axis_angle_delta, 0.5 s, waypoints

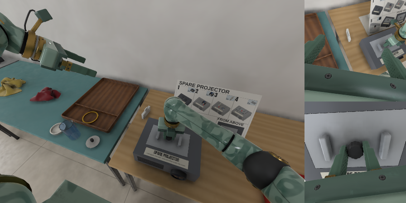R 447 56 124, 1 0 -100, 21 -98 0, 29. L 418 377 458, 63 -41 -65, -54 -84 1, 110. Base. Camera 126 28 670, 67 24 -70, 34 -94 0

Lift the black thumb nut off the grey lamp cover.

right position: 0.0 0.0 1.2; gripper: 0.0
left position: 0.0 0.0 0.0
